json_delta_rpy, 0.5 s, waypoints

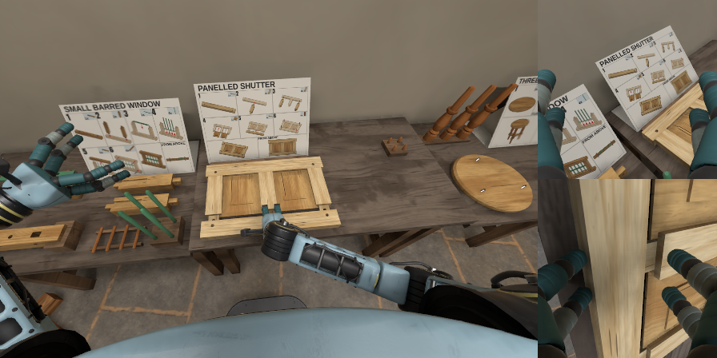R 381 -41 45, 54 1 -84, 84 1 54, 64, tips 19 -40 131, 19 40 131, -19 40 131, -19 -40 131. L 436 317 361, 80 -60 -7, -60 -76 -25, 112, tips 19 66 131, 19 -66 131, -19 -66 131, -19 66 131. Base. Camera 122 -6 677, 56 -6 -83, -10 -100 0

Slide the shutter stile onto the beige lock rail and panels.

{"right": {"position": {"x": 8.6, "y": -0.2, "z": -0.6}, "rotation": {"roll": 0.0, "pitch": -0.1, "yaw": 0.0}, "grip": 0.57, "thumb": {"thumb_x": 0.0, "thumb_y": 0.6, "thumb_z": 0.0}, "index": {"index_x": 0.0, "index_y": 0.3, "index_z": 0.0}, "middle": {"middle_x": 0.0, "middle_y": 0.9, "middle_z": 0.0}, "ring": {"ring_x": 0.0, "ring_y": 0.8, "ring_z": 0.1}}, "left": {"position": {"x": 0.1, "y": 0.1, "z": -0.1}}}
